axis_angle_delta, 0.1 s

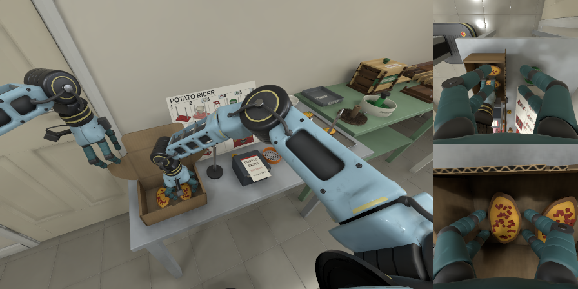R 498 -41 33, 0 -10 -99, 1 99 -10, 56, tips 19 -37 131, 19 35 131, -19 35 131, -19 -36 131. L 569 137 228, 0 -9 -100, 100 -1 0, 41, tips 19 29 131, 19 -29 131, -19 -29 131, -19 29 131. Base. Head -22 44. Camera 131 -30 607, 66 -27 -70, -37 -93 0

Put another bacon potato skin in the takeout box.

right position: -0.1 -0.1 4.0; rotation: -0.03 0.06 1.00 1.0; gripper: 6.0; thumb: 0.0 -0.1 0.0; index: 0.0 0.4 0.0; middle: 0.0 0.3 0.0; ring: 0.0 -0.3 0.0
left position: 0.0 0.0 0.0; gripper: 3.2; thumb: 0.0 -0.5 -0.1; index: 0.0 0.8 -0.2; middle: 0.0 0.8 -0.2; ring: 0.0 -0.8 -0.2
base: 0.0 0.0 0.0
